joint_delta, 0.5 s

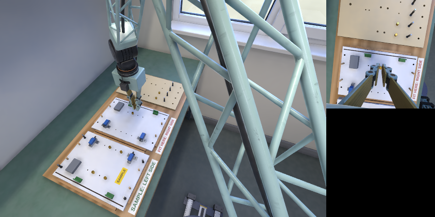R joints -51 41 107 -2 31 52, 504 580 100, 2 0 -100, 0 -100 0, 10. Torso joints 126. Camera 51 239 750, 59 24 -78, 38 -93 0

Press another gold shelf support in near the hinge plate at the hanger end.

R416482565516460570490
